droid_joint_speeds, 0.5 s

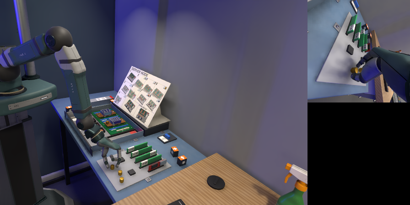R joints -15 55 115 -35 -35, 579 136 879, 30 -27 -91, 74 68 4, 13, tips 15 27 124, 15 67 126, 7 43 75. Torso joints 766. Base. Camera 1090 -450 1548, -45 80 -40, 85 52 9

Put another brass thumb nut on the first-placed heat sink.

[0.00, 0.00, 0.00, 0.00, 0.00, 1.00, 0.001, 0.009, -0.003, 0.002, -0.013, -0.003, 0.000, 0.000, -0.002, 0.000, 0.000, 0.000, 0.000]
